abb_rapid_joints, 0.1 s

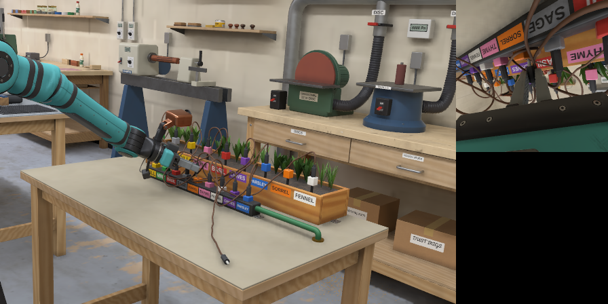R joints -5 11 109 -91 40 112, 879 -69 85, 72 -58 -38, 63 78 0, 13. Camera -398 -1068 505, 81 55 -22, 57 -82 6
MoveAbsJ [-5.2,11.5,109.2,-91.4,40.0,112.0], vmax, fine, tool0;
g_MoveTo 12.6;

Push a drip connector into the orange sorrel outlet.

MoveAbsJ [-4.4,11.2,109.5,-92.0,39.3,112.2], vmax, fine, tool0;
g_MoveTo 0.3;
